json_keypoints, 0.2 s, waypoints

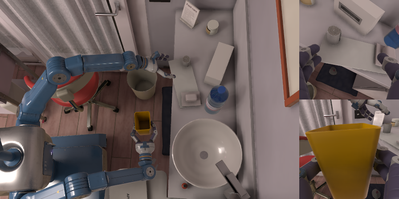R 654 134 71, 1 100 -8, 100 -1 -1, 63, tips 0 -43 145, 12 37 146, -12 36 146. L 802 419 120, 80 7 -59, 23 -95 19, 105, tips 0 62 146, 12 -61 146, -12 -60 147. Camera 746 -169 1416, -4 31 -95, 100 -6 -6
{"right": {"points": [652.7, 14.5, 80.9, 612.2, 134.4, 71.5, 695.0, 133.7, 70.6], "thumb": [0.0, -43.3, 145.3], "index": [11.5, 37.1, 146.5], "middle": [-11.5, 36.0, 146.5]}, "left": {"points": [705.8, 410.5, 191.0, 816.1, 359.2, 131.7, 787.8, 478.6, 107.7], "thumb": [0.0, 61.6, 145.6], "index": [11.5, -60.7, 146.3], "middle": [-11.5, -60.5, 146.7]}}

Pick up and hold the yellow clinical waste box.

{"right": {"points": [657.0, 17.8, 81.0, 620.0, 136.9, 79.7, 687.7, 138.6, 78.6], "thumb": [0.0, -12.8, 138.5], "index": [11.5, 13.2, 141.5], "middle": [-11.5, 12.1, 141.5]}, "left": {"points": [737.2, 428.7, 169.6, 852.3, 389.7, 109.8, 818.9, 509.9, 98.5], "index": [11.5, -60.3, 146.4], "middle": [-11.5, -61.6, 146.5]}}
